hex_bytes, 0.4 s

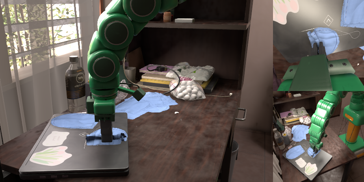R -82 342 670, -1 99 13, -5 -13 99, 8. Camera 382, 0 31 95, 100 1 0

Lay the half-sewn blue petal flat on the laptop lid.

7F77FB80D7EF7F9802C17
